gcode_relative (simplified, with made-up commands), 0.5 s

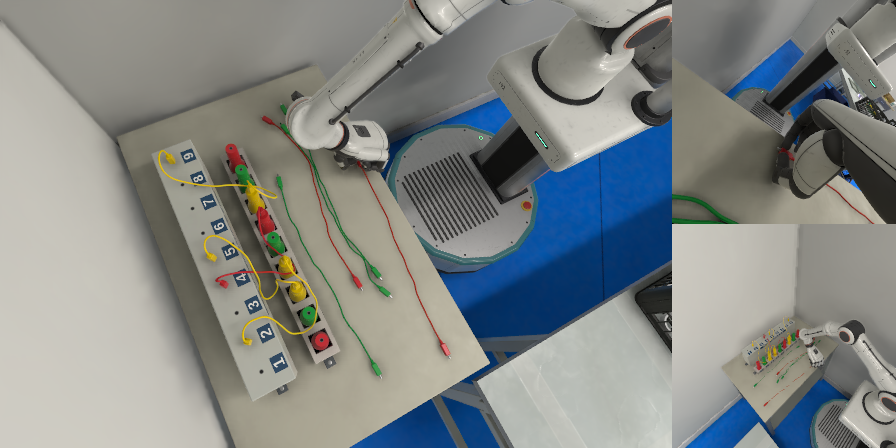R 532 -85 -2, -1 10 -99, -100 5 1, 0, tips 25 52 154, 26 80 156, 9 62 104, -14 57 93, -30 56 84. Base. Camera 849 273 891, -20 -25 -95, -89 45 7

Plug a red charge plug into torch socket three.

G91 G1 X-0.1 Y0.1 Z-1.0
M100 (thumb) 1.7 11.4 -5.7
M100 (index) 2.5 -10.0 -5.9
M100 (middle) 0.1 -0.1 -6.7
M100 (ring) 0.1 0.3 -5.8
M100 (little) 0.6 2.1 -4.5
